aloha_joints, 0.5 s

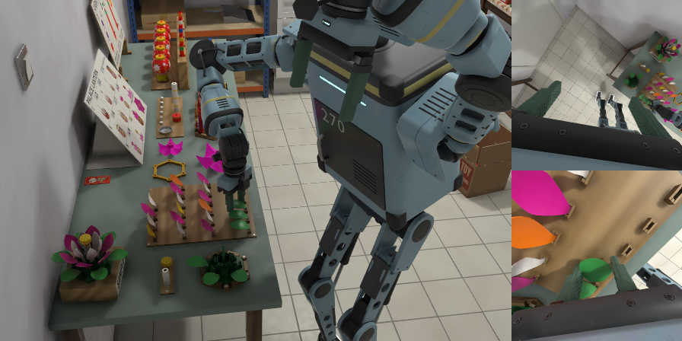R joints 85 57 -117 126 -126 63 -32, 283 -250 32, 0 2 -100, -92 -39 -1, 44. L joints -17 146 69 60 120 -115 26, 446 318 709, 21 0 -98, 0 -100 0, 110. Torso joints 494. Base. Camera 897 868 1084, -42 -69 -59, -85 52 0
[-0.301, 2.557, 1.208, 1.039, 2.102, -2.012, 0.448, 1.00, 1.477, 0.987, -2.042, 2.197, -2.205, 1.097, -0.566, 0.40, 0.494, 0.000, 0.000, 0.000]

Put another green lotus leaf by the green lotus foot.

[-0.294, 2.560, 1.210, 1.030, 2.101, -2.017, 0.444, 1.00, 1.606, 0.892, -1.902, 2.172, -1.987, 1.233, -0.205, 0.31, 0.492, 0.000, 0.000, 0.000]
